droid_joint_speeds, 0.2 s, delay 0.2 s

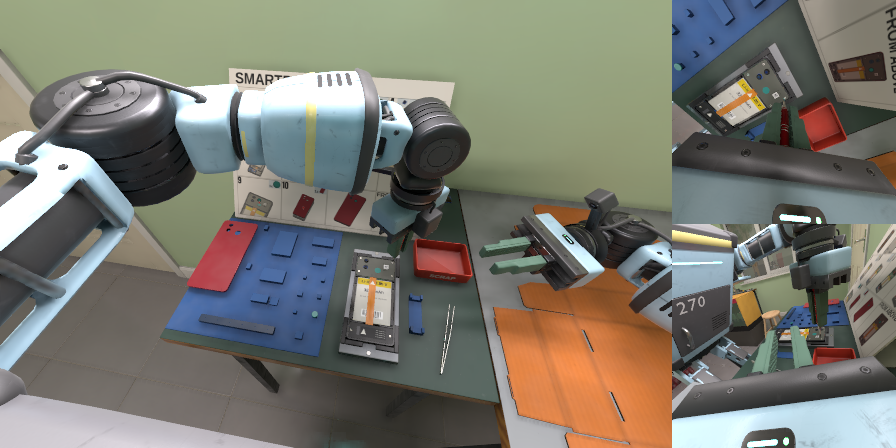R joints 87 54 -65 85 -19 81 -97, 477 -191 111, -32 95 0, 95 32 0, 20. L joints 129 3 -97 81 97 -84 -58, 508 -53 73, -1 0 -100, 71 -70 0, 10. Torso joints 308. Base. Head 9 49. Camera 222 12 443, 65 10 -75, 15 -99 0

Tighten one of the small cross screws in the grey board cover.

[0.07, 0.05, 0.04, 0.09, 0.02, -0.03, 0.08, 0.82, 0.22, -0.02, -0.12, 0.01, 0.19, 0.08, 2.24, 1.00, -0.041, 0.000, 0.000, 0.00, 0.00, 0.00]
